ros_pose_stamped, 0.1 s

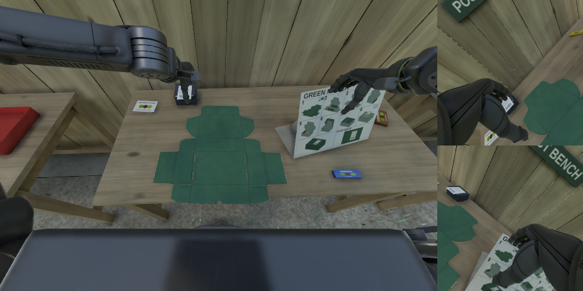R 456 -335 1178, 9 8 -99, 99 6 9, 65, tips 13 0 105, 18 77 106, 3 78 105, -10 79 102, -24 80 90. L 520 87 1159, 11 -6 -99, -98 16 -12, 65, tips 13 0 105, 18 -77 106, 3 -78 105, -10 -79 102, -24 -80 90. Base. Head 0 58. Camera 122 -2 1472, 53 0 -85, 0 -100 0
right_pose: {position: {x: 0.4562, y: -0.3352, z: 1.1779}, orientation: {x: 0.685, y: 0.726, z: 0.060, w: 0.003}}
right_gripper: {position: 0.0651}
right_thumb: {thumb_x: 0.0127, thumb_y: 0.0002, thumb_z: 0.1046}
right_index: {index_x: 0.0177, index_y: 0.0774, index_z: 0.1056}
right_middle: {middle_x: 0.0034, middle_y: 0.0784, middle_z: 0.1053}
right_ring: {ring_x: -0.0105, ring_y: 0.0787, ring_z: 0.1022}
right_little: {little_x: -0.0237, little_y: 0.0804, little_z: 0.0896}
left_pose: {position: {x: 0.5202, y: 0.0866, z: 1.1588}, orientation: {x: -0.646, y: 0.761, z: -0.057, w: 0.023}}
left_gripper: {position: 0.0651}
left_thumb: {thumb_x: 0.0128, thumb_y: -0.0002, thumb_z: 0.1046}
left_index: {index_x: 0.0177, index_y: -0.0774, index_z: 0.1056}
left_middle: {middle_x: 0.0034, middle_y: -0.0784, middle_z: 0.1052}
left_ring: {ring_x: -0.0105, ring_y: -0.0787, ring_z: 0.1021}
left_little: {little_x: -0.0237, little_y: -0.0804, little_z: 0.0896}
base: {forward: 0.0000, left: 0.0000, turn_left: 0.000}
head: {pan: 0.000, tilt: 1.011}

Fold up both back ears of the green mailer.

right_pose: {position: {x: 0.4300, y: -0.3550, z: 1.1001}, orientation: {x: 0.657, y: 0.749, z: 0.085, w: 0.018}}
right_gripper: {position: 0.0453}
right_thumb: {thumb_x: 0.0127, thumb_y: 0.0113, thumb_z: 0.1046}
right_index: {index_x: 0.0177, index_y: 0.0668, index_z: 0.1056}
right_middle: {middle_x: 0.0034, middle_y: 0.0669, middle_z: 0.1053}
right_ring: {ring_x: -0.0105, ring_y: 0.0671, ring_z: 0.1022}
right_little: {little_x: -0.0227, little_y: 0.0725, little_z: 0.0921}
left_pose: {position: {x: 0.5254, y: 0.1233, z: 1.0931}, orientation: {x: -0.553, y: 0.820, z: -0.137, w: 0.049}}
left_gripper: {position: 0.0453}
left_thumb: {thumb_x: 0.0128, thumb_y: -0.0113, thumb_z: 0.1046}
left_index: {index_x: 0.0177, index_y: -0.0668, index_z: 0.1056}
left_middle: {middle_x: 0.0034, middle_y: -0.0668, middle_z: 0.1053}
left_ring: {ring_x: -0.0105, ring_y: -0.0671, ring_z: 0.1022}
left_little: {little_x: -0.0227, little_y: -0.0725, little_z: 0.0920}
base: {forward: -0.0001, left: 0.0000, turn_left: 0.000}
head: {pan: -0.002, tilt: 1.010}
